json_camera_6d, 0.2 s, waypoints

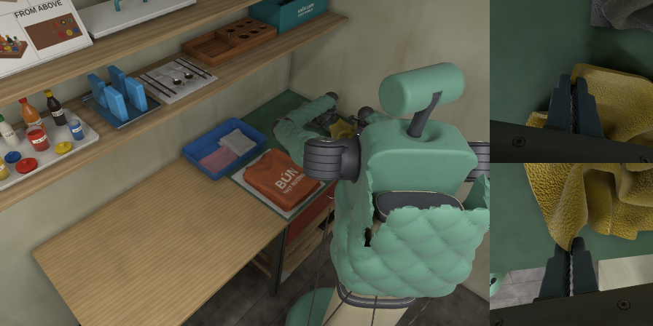R 662 -122 2092, 4 67 74, 59 -61 52, 5. L 497 -220 2189, 5 67 74, 68 -57 47, 4. Base. Camera 1440, 0 -71 -71
{"right": {"position": [0.662, -0.122, 2.092], "rotation": [-0.803, -0.419, 0.424, 0.594, -0.613, 0.520], "gripper": 0.005}, "left": {"position": [0.497, -0.220, 2.189], "rotation": [-0.735, -0.474, 0.484, 0.676, -0.570, 0.467], "gripper": 0.004}, "base": [0.000, 0.000, 0.000]}

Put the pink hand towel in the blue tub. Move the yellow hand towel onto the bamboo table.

{"right": {"position": [0.661, -0.129, 2.085], "rotation": [-0.802, -0.418, 0.427, 0.595, -0.614, 0.518], "gripper": 0.007}, "left": {"position": [0.496, -0.227, 2.181], "rotation": [-0.736, -0.472, 0.486, 0.675, -0.570, 0.469], "gripper": 0.000}, "base": [0.000, 0.000, 0.000]}
